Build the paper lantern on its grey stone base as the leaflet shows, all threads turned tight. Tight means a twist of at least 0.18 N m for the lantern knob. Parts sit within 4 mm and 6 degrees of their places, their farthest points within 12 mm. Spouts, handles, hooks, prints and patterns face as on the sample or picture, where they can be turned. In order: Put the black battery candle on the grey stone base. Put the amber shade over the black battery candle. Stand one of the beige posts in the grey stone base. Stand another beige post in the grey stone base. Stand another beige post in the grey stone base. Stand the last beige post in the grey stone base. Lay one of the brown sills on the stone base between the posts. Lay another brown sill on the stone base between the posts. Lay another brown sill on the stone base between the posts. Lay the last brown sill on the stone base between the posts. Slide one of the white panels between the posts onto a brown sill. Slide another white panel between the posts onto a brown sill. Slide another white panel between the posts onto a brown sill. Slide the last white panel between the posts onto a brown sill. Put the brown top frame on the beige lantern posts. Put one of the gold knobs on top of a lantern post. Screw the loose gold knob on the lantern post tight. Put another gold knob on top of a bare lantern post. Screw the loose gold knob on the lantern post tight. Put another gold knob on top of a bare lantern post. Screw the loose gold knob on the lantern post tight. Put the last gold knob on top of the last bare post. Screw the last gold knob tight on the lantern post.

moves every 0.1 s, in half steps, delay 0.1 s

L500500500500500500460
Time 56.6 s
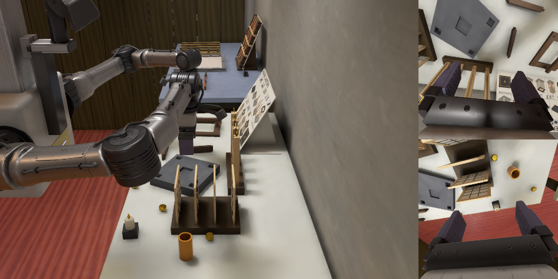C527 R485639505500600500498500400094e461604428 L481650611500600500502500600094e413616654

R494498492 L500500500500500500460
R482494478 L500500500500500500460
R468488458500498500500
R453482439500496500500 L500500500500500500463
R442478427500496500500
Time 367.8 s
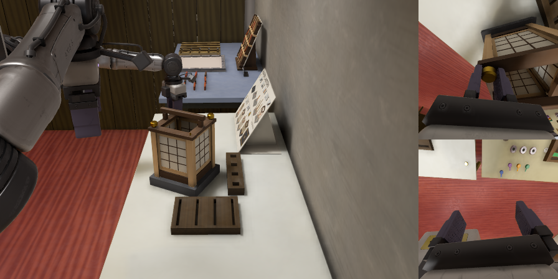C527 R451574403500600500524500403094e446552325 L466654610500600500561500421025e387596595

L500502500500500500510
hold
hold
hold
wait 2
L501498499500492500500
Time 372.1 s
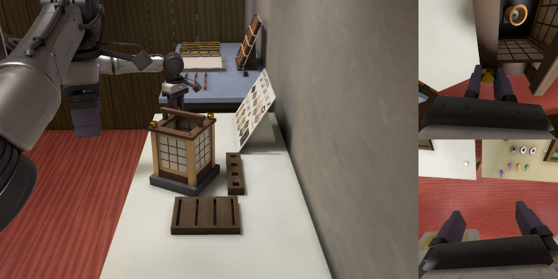C527 R451574403500600500524500403094e446552325 L467653611499600500436500423025e388602593

L500500500500596500500
L500500500500620500500
L500500500500624500500
L500500500500624500500
L500500500500624500500
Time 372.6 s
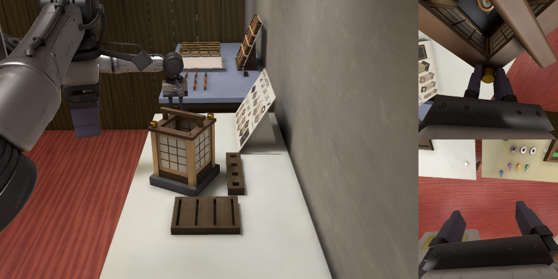C527 R451574403500600500524500403094e446552325 L467653611500600501400500501025e387601593

L501500499500626500500
L501500499500626500500e502488504
L501500499499624501500
L500500500499624501500
L500500500497626500500
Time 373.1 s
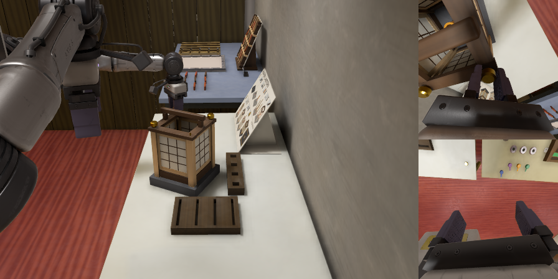C527 R451574403500600500524500403094e446552325 L467653611500600501456500590025e387599594

L499500499499626501500
L499500499500624500500
L500500500499624501500
L500500500499626501500
L500500500499626501500
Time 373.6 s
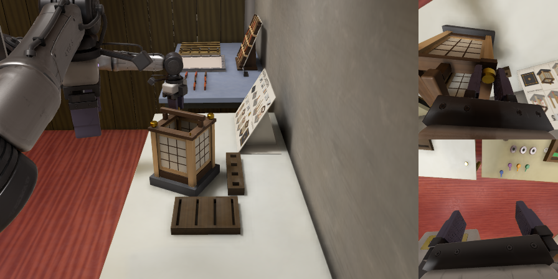C527 R451574403500600500524500403094e446552325 L467654611500600500562500579025e387598594

L499500499500624500500e504490504
L499500499500624500500
L500500500499626501500
L500500500499626501500
L500500500500624500500
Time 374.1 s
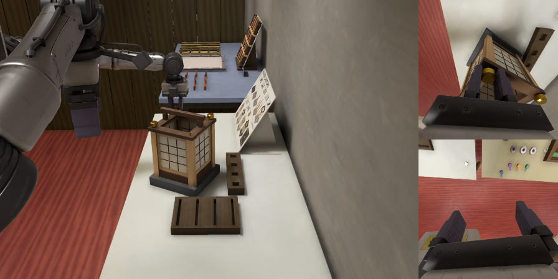C527 R451574403500600500524500403094e446552325 L467654611500600499598500480025e388597594

L500500500500616500500
L500500500500576500500
L500500500500532500500
hold
hold
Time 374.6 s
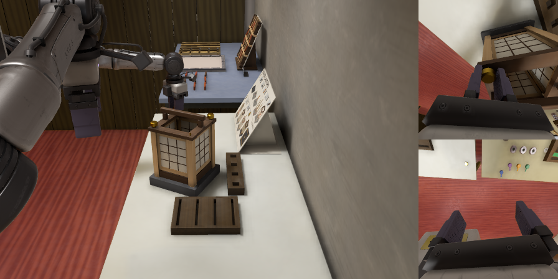C527 R451574403500600500524500403094e446552325 L467654611500600499564500423025e388596594

L500500500500500500510
hold
hold
hold
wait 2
L500500500500492500500
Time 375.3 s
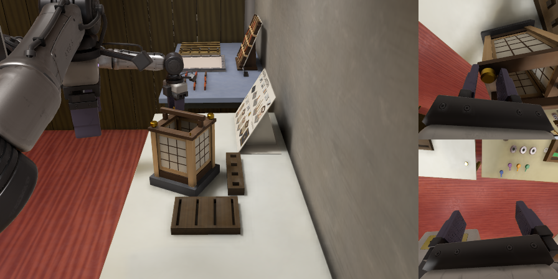C527 R451574403500600500524500403094e446552325 L467654611500600499564500423035e388596594

L500500500500454500500
L500500500500412500500
L500502500500390500500e501496501
L499502499501386501500
L499500501500384500500
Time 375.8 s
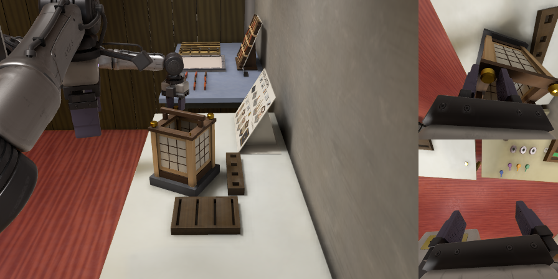C527 R451574403500600500524500403094e446552325 L467654610500600499596500474035e388596594

L500500500500384500500
L500500500500384500500
L501500499500384500500
L500500500500386500500
L500500500500386500500
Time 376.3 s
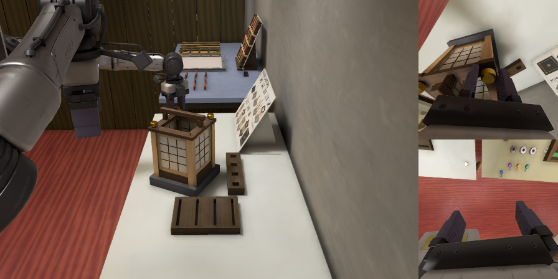C527 R451574403500600500524500403094e446552325 L467654610501600500572500569035e387597594

L500500500500384500500
L500500500500384500500
L500500500500384500500e500500500
L500500500500384500500
L499498501500386500500
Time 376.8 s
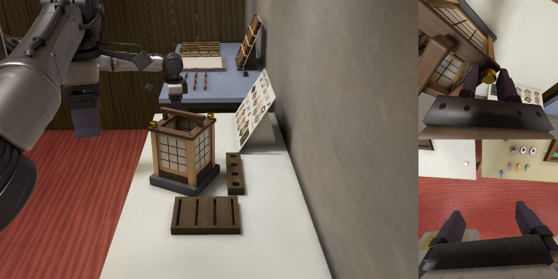C527 R451574403500600500524500403094e446552325 L467654610501600500478500598035e387599594

L500500500500386500500
L500500500500384500500
L500500500500384500500
L500500500500384500500
L500502500500386500500e501504499
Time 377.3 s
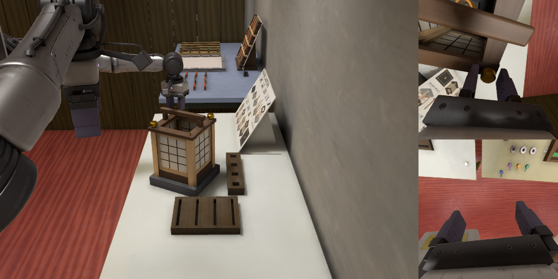C527 R451574403500600500524500403094e446552325 L467654611500600501405500532035e387600593

L500500500500386500500
L500498500500384500500
L500500500500384500500
L500500500500392500500
L500502500500430500500
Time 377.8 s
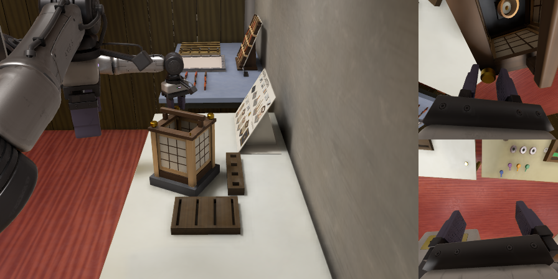C527 R451574403500600500524500403094e446552325 L467654611500600500424500436035e387602593

L500500500e499496501
hold
hold
L500500500500500500480
hold
hold
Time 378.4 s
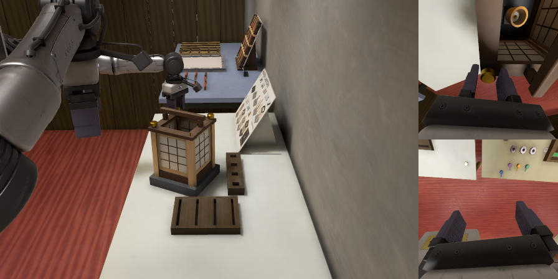C527 R451574403500600500524500403094e446552325 L467654611500600500439500421035e387602593

hold
hold
hold
hold
hold
L500500500500508500500
